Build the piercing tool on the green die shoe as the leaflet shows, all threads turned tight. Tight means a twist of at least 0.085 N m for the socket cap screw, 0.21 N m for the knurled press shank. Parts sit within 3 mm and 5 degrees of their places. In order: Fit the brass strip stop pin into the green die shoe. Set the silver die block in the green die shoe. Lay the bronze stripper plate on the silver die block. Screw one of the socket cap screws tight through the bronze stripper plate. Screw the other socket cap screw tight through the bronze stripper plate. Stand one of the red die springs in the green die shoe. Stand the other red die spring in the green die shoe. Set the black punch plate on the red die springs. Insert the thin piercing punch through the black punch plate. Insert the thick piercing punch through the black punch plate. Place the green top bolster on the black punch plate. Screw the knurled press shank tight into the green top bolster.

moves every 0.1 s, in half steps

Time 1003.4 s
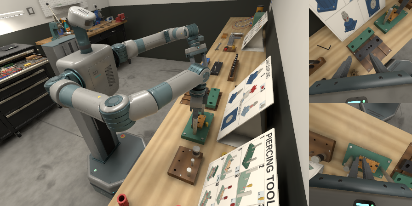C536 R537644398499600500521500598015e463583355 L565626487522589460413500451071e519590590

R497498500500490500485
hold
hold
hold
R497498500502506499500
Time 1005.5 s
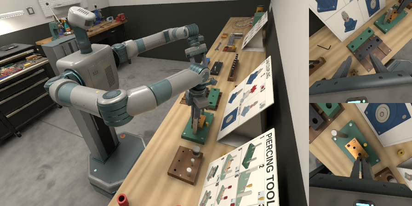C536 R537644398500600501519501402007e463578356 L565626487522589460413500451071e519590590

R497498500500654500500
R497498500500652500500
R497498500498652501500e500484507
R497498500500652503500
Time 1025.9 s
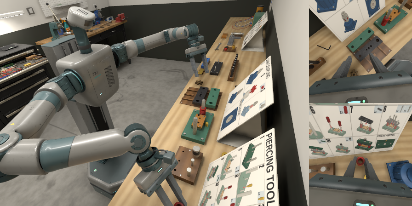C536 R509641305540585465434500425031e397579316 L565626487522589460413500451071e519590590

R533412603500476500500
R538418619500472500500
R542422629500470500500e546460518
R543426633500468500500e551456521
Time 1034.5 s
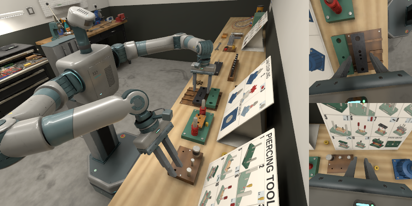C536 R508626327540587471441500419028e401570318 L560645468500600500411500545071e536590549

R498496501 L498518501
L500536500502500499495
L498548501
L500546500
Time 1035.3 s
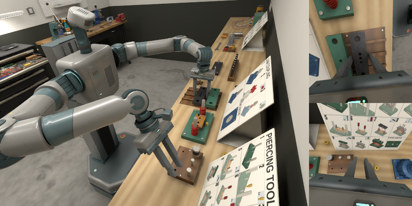C536 R508626327540587471441500419028e401570318 L560653468500600500411500545066e536594549

L498498501500500500460
L498498501500500500460
L498498501500500500490
L498498501500500500490
L498498501500500500490
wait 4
L496468498
L491436492e502464483
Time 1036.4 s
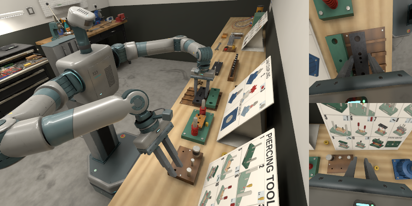C536 R509626327540587471441500419028e401570318 L560653468500600501411499545054e536594549

L475406467e505448461
L455388441e507440440
L438384414e507440420
L430390400e505438404
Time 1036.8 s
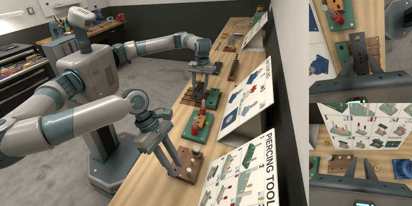C536 R508626327540587471441500419028e401570318 L554638459500600500411500545054e537586543

L430398387e498420394
L435406381e492420383
L445418371e486428372
L456428363e481444362
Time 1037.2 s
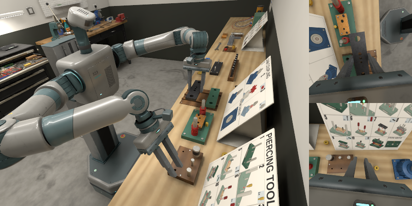C536 R509626327540587471441500419028e401570318 L545625441500600501411499545054e537575526

L472440353e474458349
L485452348e465468341
L494462346e455476338
L499476353e449486343
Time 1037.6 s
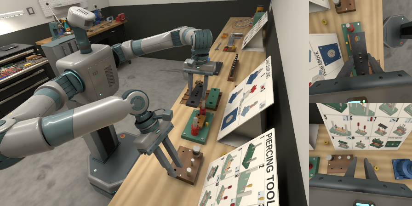C536 R509626327540587471441500419028e401570318 L543618418499600501411499545054e533569503

L500504387e460506380
L500530424e474520422
L502534463e488526461
L503524488e495518484
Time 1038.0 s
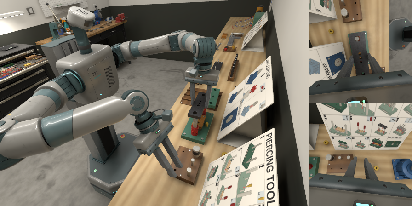C536 R508626327540587471441500419028e401570318 L543623405500600500411500545054e528570488

Le497508492
L500496503499500498500
L497492502
hold
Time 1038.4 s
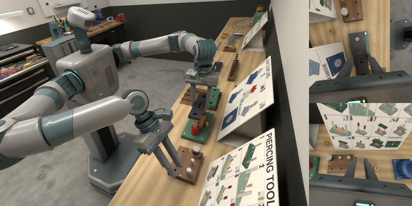C536 R508626327540587471441500419028e401570318 L543624405500600500411500545054e528571488

hold
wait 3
L498490507
hold
hold
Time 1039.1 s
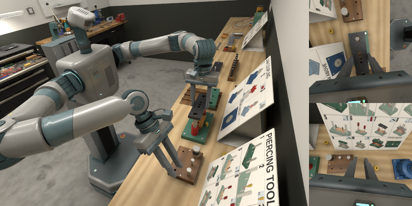C536 R508626327540587471441500419028e401570318 L543623405500600500411500545054e528571488

L498492504
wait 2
L498498501
L500502500
L500508500
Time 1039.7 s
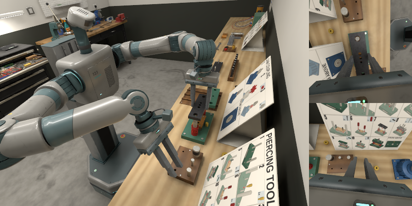C536 R508626327540587471441500419028e401570318 L543624405500600500411500545054e528571488

L498514501
L498526504
L498538504
L497550502
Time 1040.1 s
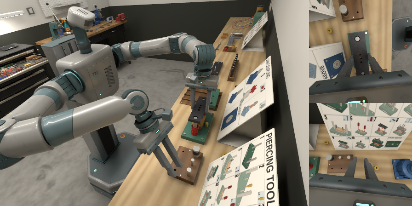C536 R508626327540587471441500419028e401570318 L543629405500600500411500545054e529574488

L498554501
L497544502
L498534504
L498518504500500500500
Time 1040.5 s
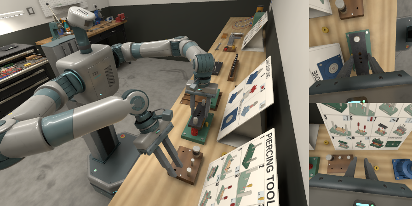C536 R509626327540587471441500419028e401570318 L544637405500600500411500545054e530578489

hold
hold
hold
L498500504500500500510
L500500503500500500509
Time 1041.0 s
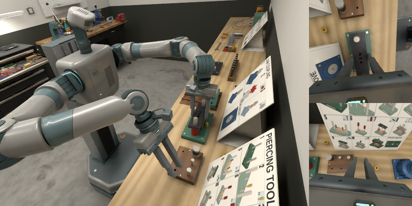C536 R508626327540587471441500419028e401570318 L543638405500600500411500545064e530579489

hold
hold
hold
L497500502
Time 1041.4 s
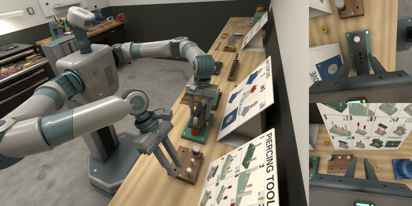C536 R508626327540587471441500419028e401570318 L544638405500600500411500545063e530579489

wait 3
L500498503
hold
hold
R517498522500496500500 L498466504
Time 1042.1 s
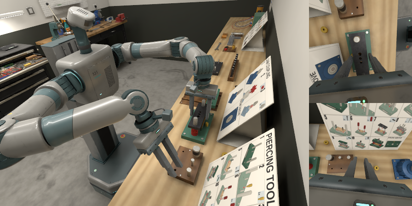C536 R508626327540587471441500419028e401570318 L543638405500600500411500545063e530579488

R538500544499490498500 L498436504
R561502567499484498500 L503404510497498500500
R573504583499480498500e579492525 L510398523496492501500
R580506590498480497500e585492529 L524420552490482500500
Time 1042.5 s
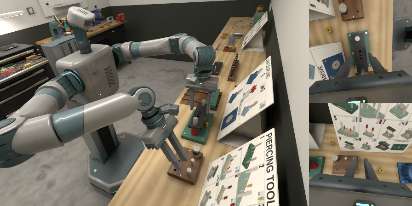C536 R515627334543586473446500416028e408570320 L544628405500600500410500544063e529574489

R576512588498480497500 L538452584483470500504
R560528570499484498500 L552480609477462500500
R541542547 L560496623474456499500
R519538526500494500500 L560504625473456501500
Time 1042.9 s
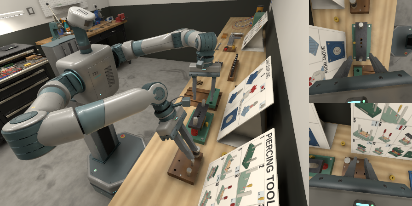C536 R526630345545586476454500411028e418570324 L551622419502599490404504528067e534573508

L560506625474456502500
R501510504 L558506627474456502500
L561506627474454502500
L562506629474454499500e490532663
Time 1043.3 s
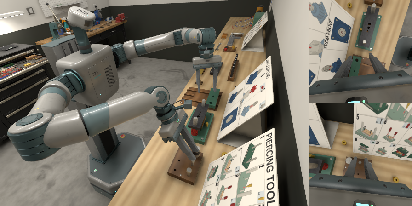C536 R527633346546586477455500411028e420571324 L560623437505597477400506504067e537578534

L564508627474454499500e483534653
L564506627474454499500e473530651
L564506627474454499503
L564506627473454501500
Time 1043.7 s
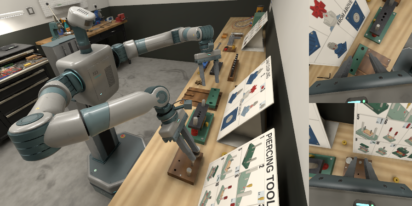C536 R527634347546586477455500411028e420571324 L570625457512593466402506479070e534582558

L563506626474456499500
L556504613477460500500
L548504597480468500500
L531500564487478500500
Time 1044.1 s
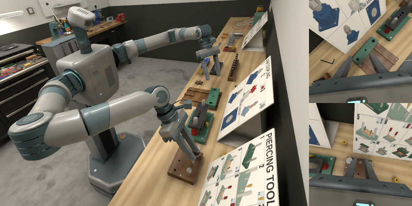C536 R527633347546586477455500411028e420571324 L579626474521588458409501459070e527587576

hold
hold
hold
L498498501
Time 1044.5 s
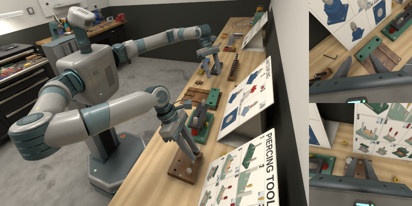C536 R527634347546586477455500411028e420571324 L581626479523587456411500454070e525589580

hold
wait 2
R496498498 L496498498
L496498495
hold
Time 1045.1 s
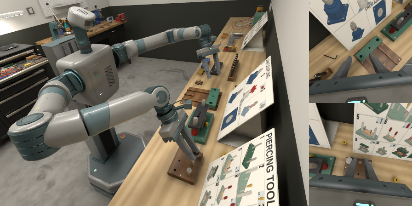C536 R527634346546586477455500411028e420571324 L581626478523587456411500454070e525589580

hold
L497498500
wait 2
R499518498
R499536498499500498496
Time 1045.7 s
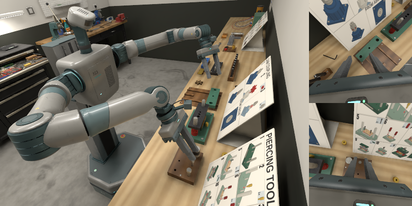C536 R527634346546586477455500411028e420572324 L581626478523587456411500454070e525589580

R498548497
R499548498
R499534498
hold
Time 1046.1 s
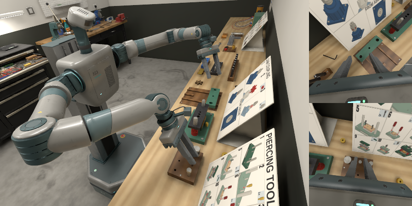C536 R527641346546586477455500411024e420575323 L581626478523587456411500454070e525589580

hold
R498500501500500500476
hold
hold
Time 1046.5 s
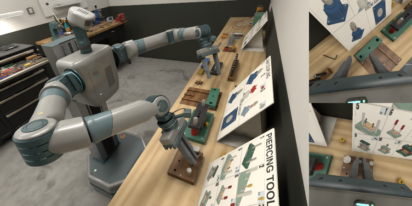C536 R527642346546586477455500411012e420576323 L581626478523587456411500454070e525589580

R497498500
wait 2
R497476500e500484503
R498454501
R498430501
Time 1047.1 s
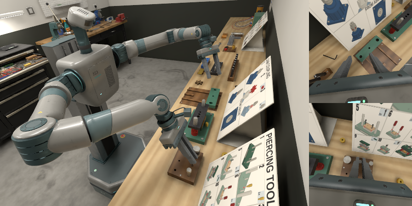C536 R527640346546586477455500411012e420574323 L581626478523587456411500454070e525589580

R498418504
R502402516500498500500
R508392534500494500500
R519392566500488500500e531440531
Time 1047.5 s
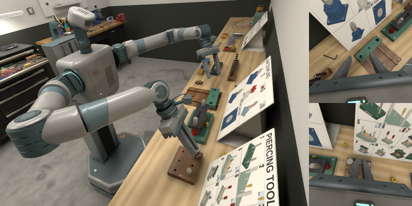C536 R527627348546586477456500410012e420568325 L581626478523587456411500454070e525589580

R530402595500482500500
R536416621500478500500
R540426633500476500500
R541438637500476500500
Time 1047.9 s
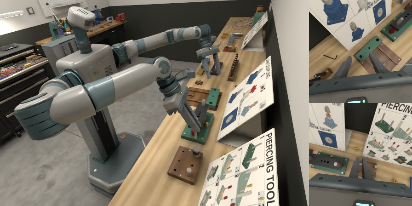C536 R533613363548586482465500406012e427560331 L581626478523587456411500454070e525589580

R542446641500476500500
R543460646500474500500e577470565
R544472647500474500500e577474569
R545484649500472500500e579482571
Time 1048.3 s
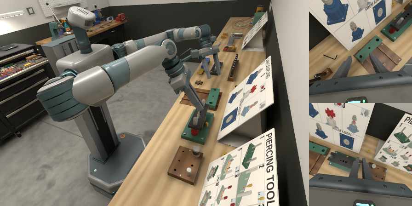C536 R539606385550586488477499403012e439554341 L581626478523587456411500454070e525589580

R543498646502474499500e579494571
R537528628502476499500e572512559
R528558599502482499500
R517578562
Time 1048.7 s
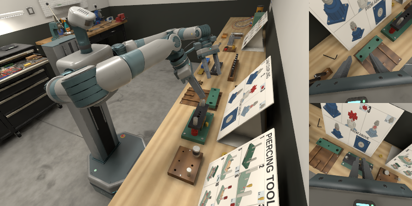C536 R546609405551586494490499401012e449554350 L581626479523587456411500454070e525589580

R507582532
R501562512
R497536502499498498500
hold
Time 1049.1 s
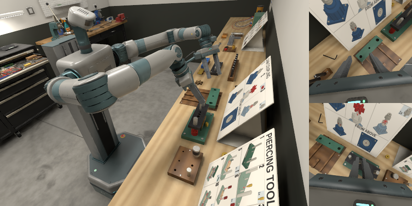C536 R547619409551586496492500400012e453560351 L581626478523587456411500454070e525588580

hold
hold
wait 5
R498498497
hold
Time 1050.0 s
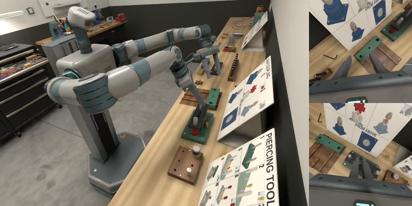C536 R547620409552586495493499400012e453560351 L581626478523587456411500454070e525588580

hold
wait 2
R497500500503500500500
R499504498
R498510497
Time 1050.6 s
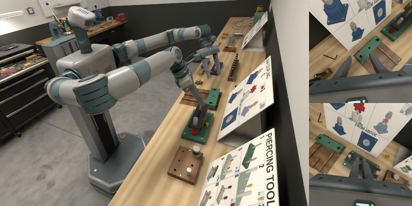C536 R547621409551586496493500400012e453560350 L581626478523587456411500454070e525588580

R498516497
R497526500
R497538500
R497548500
